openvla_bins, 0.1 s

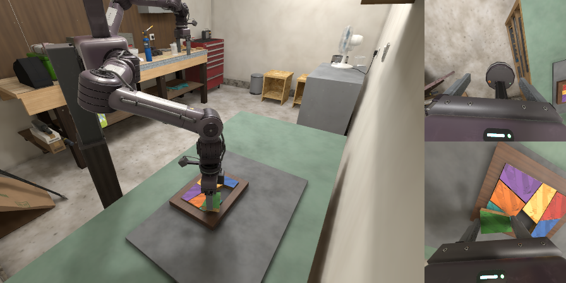R -5 194 732, 1 85 52, 10 -52 85, 69. L -168 -531 1253, 1 85 53, 55 43 -71, 110. Base. Camera 638, -1 -85 -53

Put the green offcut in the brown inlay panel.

136 120 142 128 151 143 137 128 128 128 128 128 128 255 128 128 128
